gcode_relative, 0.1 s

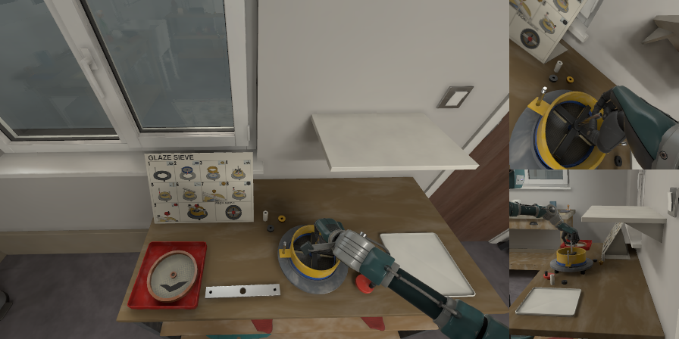R 465 -233 142, 7 -1 -100, 100 0 7, 0, tips 18 35 106, 19 55 108, 6 45 63, -10 43 56, -22 41 51. Base. Camera 133 -9 820, 71 -3 -71, -4 -100 0

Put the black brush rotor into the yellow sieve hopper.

G91 G1 X0.0 Y0.0 Z0.0 A0.0 B0.0 C0.0 S0.0
